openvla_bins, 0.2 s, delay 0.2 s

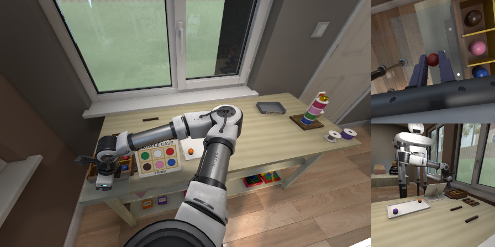R -314 241 561, -37 73 57, -20 -66 72, 20. Base. Camera 1376, 0 -74 -68

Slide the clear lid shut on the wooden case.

127 126 131 128 128 128 0 128 128 128
